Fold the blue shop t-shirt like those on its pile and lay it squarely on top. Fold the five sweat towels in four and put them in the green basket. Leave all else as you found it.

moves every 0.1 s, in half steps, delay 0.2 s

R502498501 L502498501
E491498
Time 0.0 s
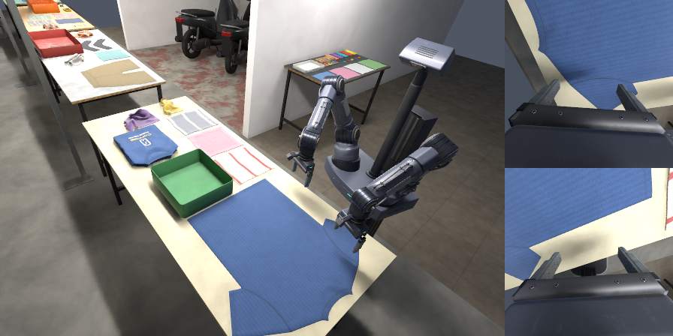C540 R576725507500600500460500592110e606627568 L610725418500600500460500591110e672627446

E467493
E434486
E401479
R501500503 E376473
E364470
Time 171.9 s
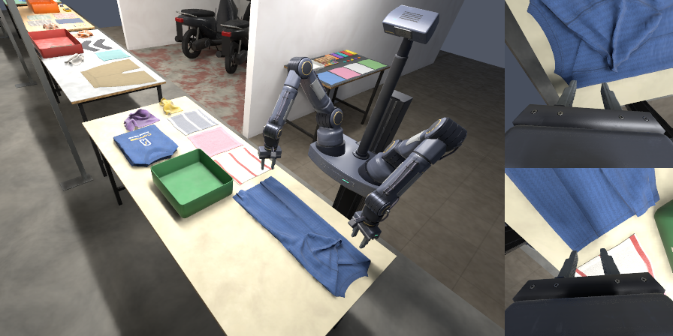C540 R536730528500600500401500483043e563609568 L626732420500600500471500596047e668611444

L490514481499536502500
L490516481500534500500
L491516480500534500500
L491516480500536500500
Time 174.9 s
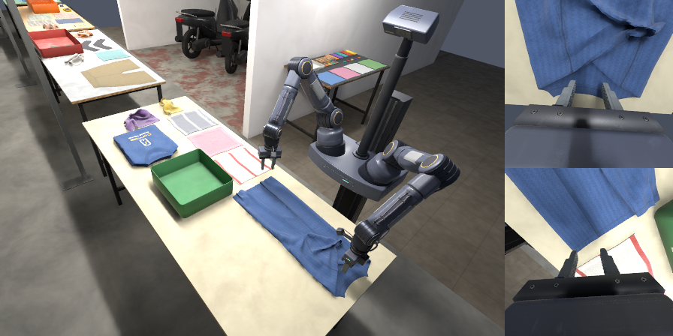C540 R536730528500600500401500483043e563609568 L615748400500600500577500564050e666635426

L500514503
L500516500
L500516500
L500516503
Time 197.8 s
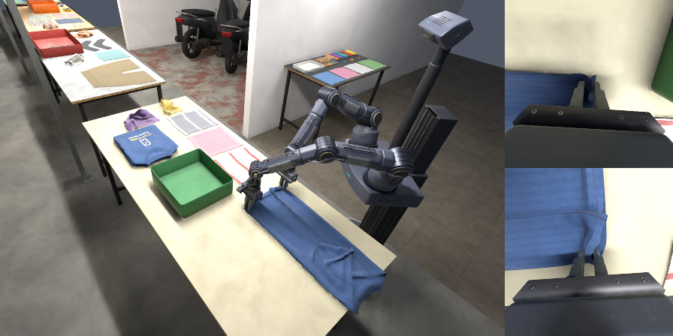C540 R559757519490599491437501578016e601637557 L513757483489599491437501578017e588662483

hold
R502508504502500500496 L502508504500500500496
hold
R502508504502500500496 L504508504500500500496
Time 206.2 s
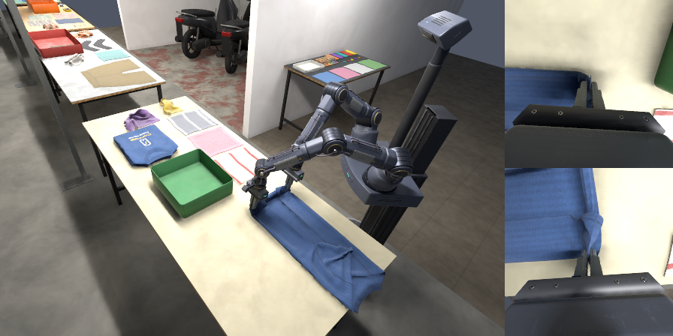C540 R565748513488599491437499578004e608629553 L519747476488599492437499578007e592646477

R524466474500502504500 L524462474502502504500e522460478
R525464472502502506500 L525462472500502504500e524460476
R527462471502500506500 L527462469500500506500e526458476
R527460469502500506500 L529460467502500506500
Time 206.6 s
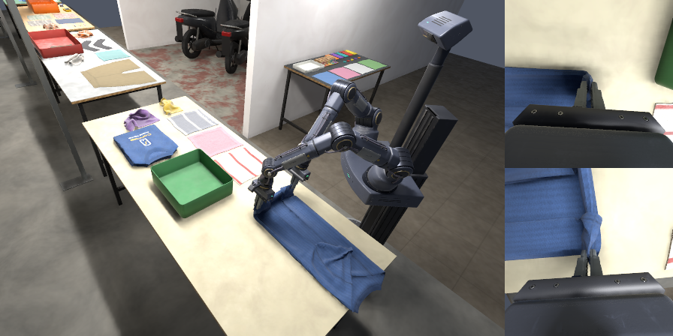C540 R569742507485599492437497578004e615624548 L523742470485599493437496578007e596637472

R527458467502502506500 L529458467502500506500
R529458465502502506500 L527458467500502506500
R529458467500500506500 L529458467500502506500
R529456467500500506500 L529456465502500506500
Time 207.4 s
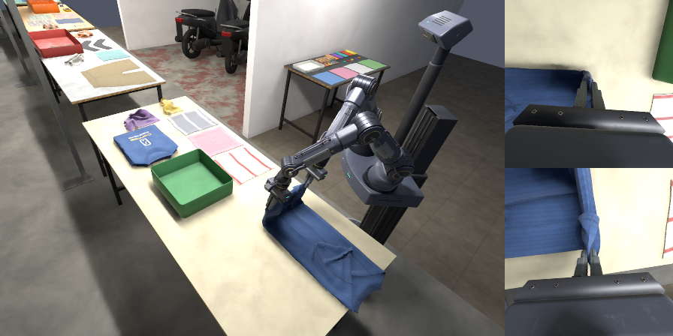C540 R581724492476597495439489579004e632614540 L535724455476597495439489579007e612619461

R531456463504502506500 L531456463502502506500
R531456463504502508500 L531456463504502508500
R531458465504502508500 L531456465504502508500
R531458465504502508500 L531456465504502506500
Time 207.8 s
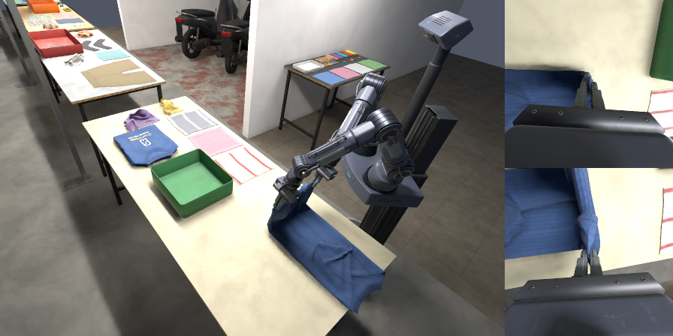C540 R586716485472596496441486579004e641611537 L541716448472596497441485579007e622612455

R529460465504502508500 L529458467504502506500
R529462467504502508500 L529460465504502508500
R529462467504502506500 L529460467504502508500
R527462469504502506500 L527462469504502506500
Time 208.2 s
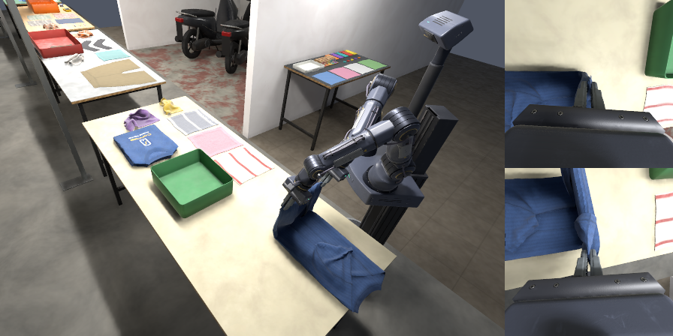C540 R593706476466594500443479580004e649610534 L548706439466594500443479580007e632607450

R527462469504502506500 L527462469504502506500
R527464469504502506500 L527464471504502506500
R525464472504502506500 L525464474504502506500
R524468476504502506500 L523466474504502504500
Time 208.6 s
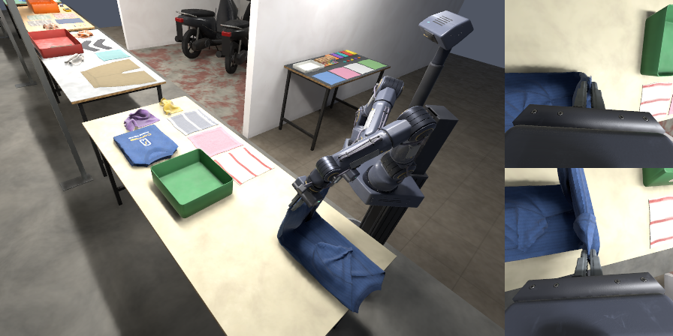C540 R599698469462592504445474580004e655611531 L554698432461592504446474580007e642604447

R522468476502502506500 L523468474502502504500
R522470478502502506500 L522470478502502506500
R520474480502500506500 L520472480502500506500
R514484488502500504500 L514482488
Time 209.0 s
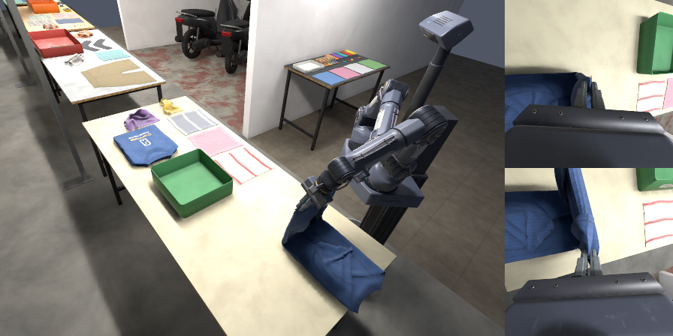C540 R604691463458590507448470580004e659613527 L559691426458591507448470580007e649602446

L506492498
hold
hold
L502498502
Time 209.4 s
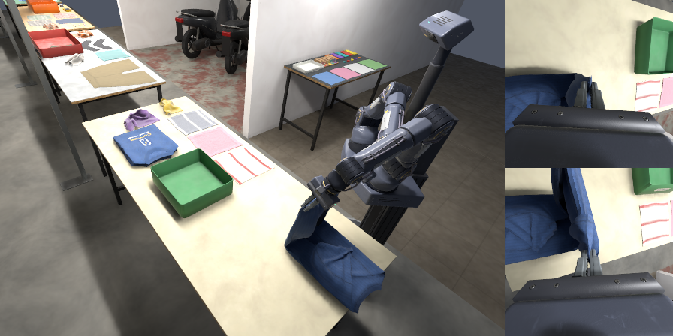C540 R606687460455589508449467580004e661614525 L561687423456589508449468579007e652601446

hold
hold
hold
hold
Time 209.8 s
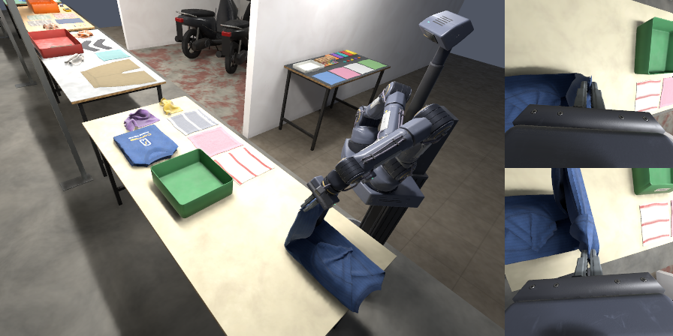C540 R606688460456589508449467580004e661614526 L561687423456589508449468579007e652601446

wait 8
R500498504 L500498504 B499501500
R498498506 L498498508500502500500
R498498508 L496498508 B498502501
R496498510 L494498510 B497503502
R494498512500502500500 L494496512 B497504502
R494498514 L492496514 B496504502
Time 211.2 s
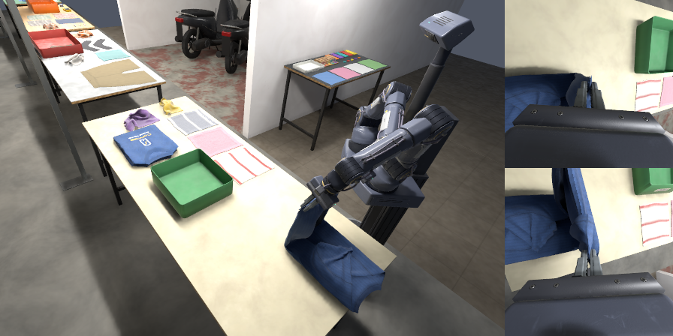C540 R606688460456589508449467579004e662614525 L561687423456590508449468580007e652601445

R490498516 L490498516 B496505502
R490498516 L490498518 B495505502
R488498516 L488498518500502500500 B495506502
R488498518500502500500 L486498520 B494507503
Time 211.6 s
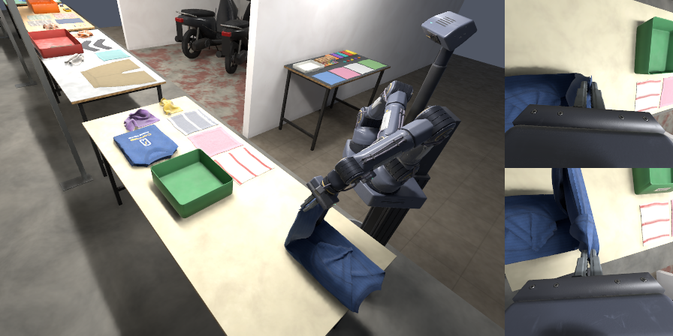C540 R606688460456589508449468580004e662613525 L561687423456590508449468580007e653601444

R488498520 L484496522 B494507503
R486498522 L484498524 B493507503
R484498524500502500500 L482498526500502502500 B492508503
R482498526 L482498528 B492509504
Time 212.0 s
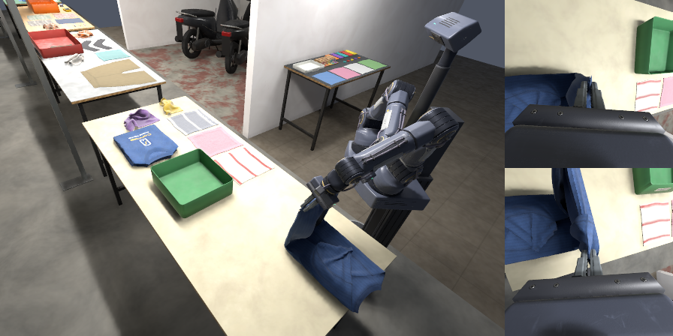C540 R606688460456589508449468580004e664611524 L561687423456590508449468580007e654602441

R482498526 L480496528500502500500 B492510504
R480498526500502502500 L478496528500502500500 B491510504
R478498528 L476498530 B491510504
R480498528500502500500 L478498532500502500500 B491510505
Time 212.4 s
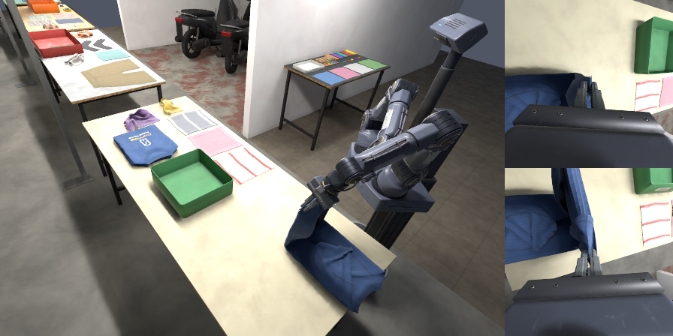C540 R606687460456590508449468579004e665610522 L561687423456589508449468580007e656602437

R480498532500502500500 L476496534 B490511505
R477498532 L475498534500502500500 B489511505
R479498530500502500500 L475498534500502502500 B490511505
R477498531500504500500 L473498535500502502500 B490512505
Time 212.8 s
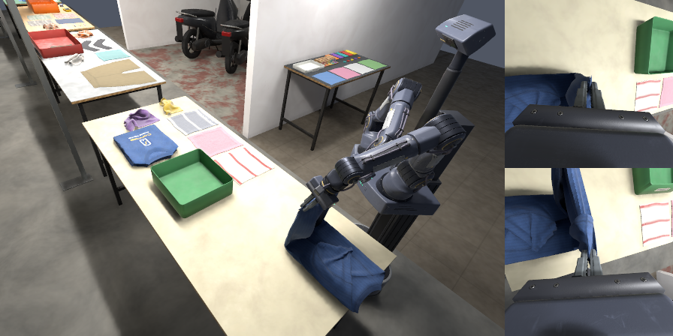C540 R606688460456589508449468580004e667608520 L561687423456590508449468580007e657603434

R473498533 L473498537500502500500 B489512505
R473498535 L471498537500502500500 B488513505
R477498533500502502500 L475496535500502502500 B489512505
R475498535 L472496539 B489513505
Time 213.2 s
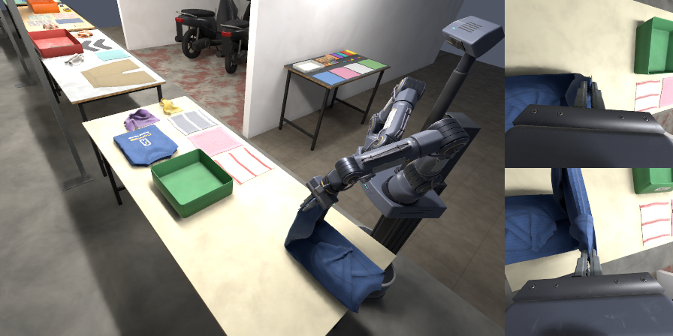C540 R606688460456589508449468580004e670606518 L560687423456590508449468580007e658604430

R474498535500502500500 L470498541500504500500 B488513506
R474498535500504500500 L470498537 B488513506
R474498537 L472498541 B488513506
R474498537 L470496540500502500500 B488513505
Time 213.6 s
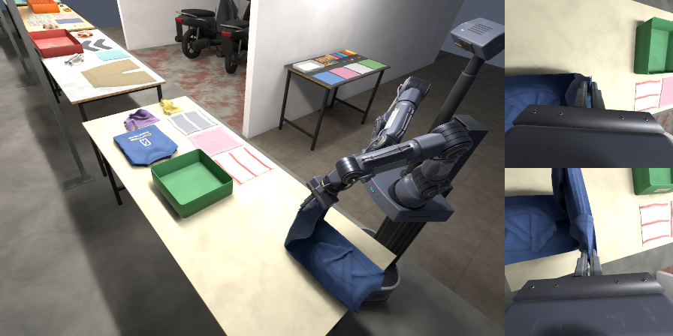C540 R606688460456589508449468579004e672604516 L560687423456589508449468580007e659606426

R472498536500502500500 L470498540 B488513505
R472498536 L469498540500502502500 B488513506
R474498534500504500500 L471498538500502502500 B488513506
R475498534 L471496538500504500500 B488513506
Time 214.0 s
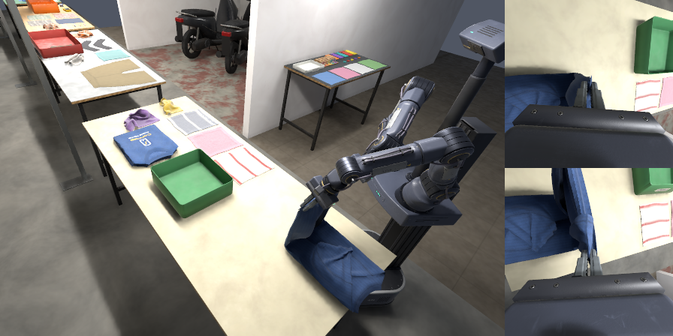C540 R606687460456589508449468580004e675603513 L560687423456590508449468580007e660608423

R475498534 L473498538 B488513505
R473498536500502500500 L471498540 B488513505
R475498534 L473498536500502502500 B489512505
R475498536500502502500 L471496538 B489512506
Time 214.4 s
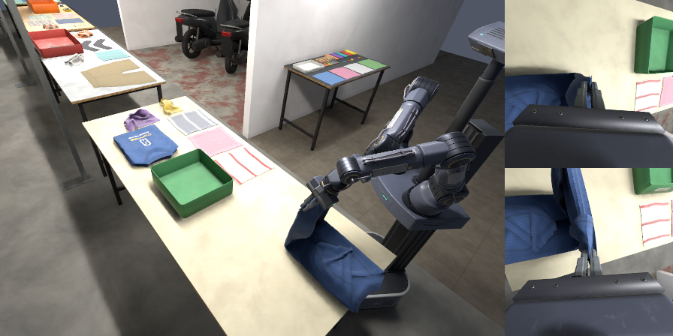C540 R606687460456589508449468580004e677602511 L561687423457590508449468580007e661611421

R477498532500504502500 L473498536500502500500 B489512506
R477498532 L474496536500502500500 B489512505
R475498532 L474498536 B489512505
R477498530500502500500 L476498534500502502500 B490511505
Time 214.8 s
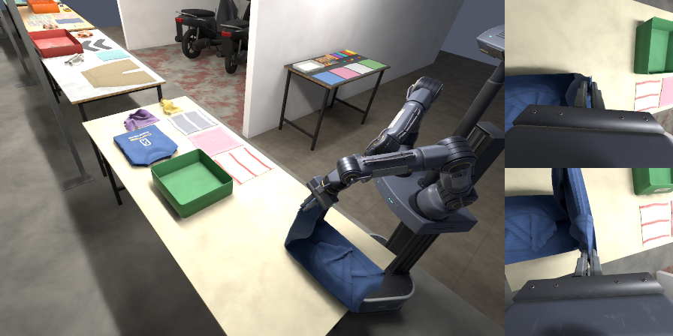C540 R606687460455589508449468580004e680601508 L561687423456590508449468579007e662613419

R479498530 L476498532 B490511505
R481498528 L477498530500502500500 B491510504
R480498530500502500500 L478498532500502500500 B491510504
R481498526 L480498530 B492509504
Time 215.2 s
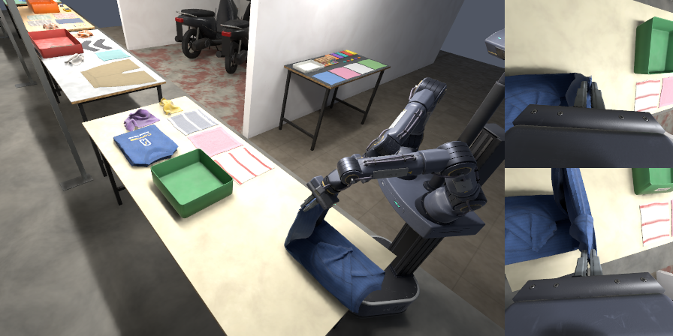C540 R606687460456589508449468580004e682601506 L561687423456589508449467579007e663617417

R483498524500502500500 L480498528500502500500 B492509504
R483498524 L481496526 B492509504
R485498522 L483498526500502502500 B492508503
R487498521500502502500 L485498522 B493508503
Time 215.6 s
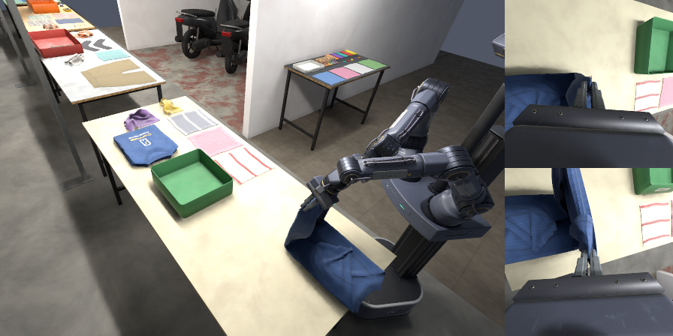C540 R606687460456589508449468580004e684601504 L561687423456590508449468579007e664620416

R487498520 L485498520 B494507503
R487498518 L485498518500502500500 B494506503
R490498515 L490498517 B495505502
R490498515500502500500 L491496519 B496505502
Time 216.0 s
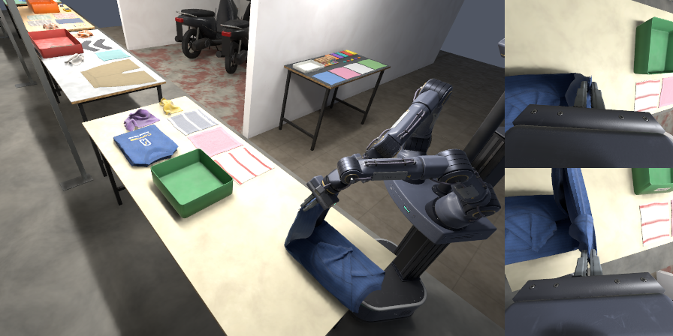C540 R606687460455589508449468580004e685601503 L561687423456589508449467579007e664623416

R492498513 L492498517 B496505502
R492500511 L492498511 B496504502
R497498510 L495498509 B497504502
R497498510 L497498510 B498503501
